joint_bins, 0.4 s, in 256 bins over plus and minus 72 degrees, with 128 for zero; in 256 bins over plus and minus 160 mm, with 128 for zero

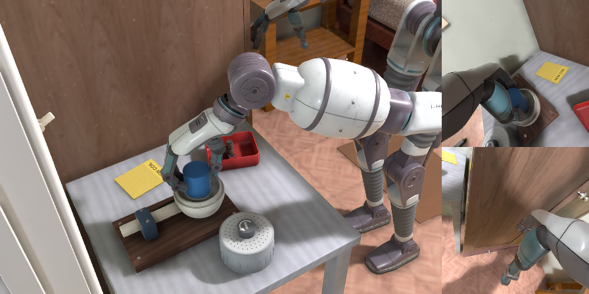R joints -5 33 -29 142 -13 -99 65, 359 -193 884, 0 -1 -100, 88 -47 0, 119, tips 21 -14 152, 30 130 154, 6 130 155. L joints 38 28 -21 89 28 -73 14, 777 280 926, 1 0 -100, -100 8 -1, 46, tips 21 -23 153, 30 -90 155, 5 -89 154. Torso joints 568. Base. Camera 951 1017 1659, -23 -72 -66, -94 35 -6

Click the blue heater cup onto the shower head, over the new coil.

129 128 128 128 128 128 128 255 128 128 128 128 128 128 128 128 128 128 128 128 127 128 129 128 66 127 128 128 128 128 128 128 128 128 127 128 128 128
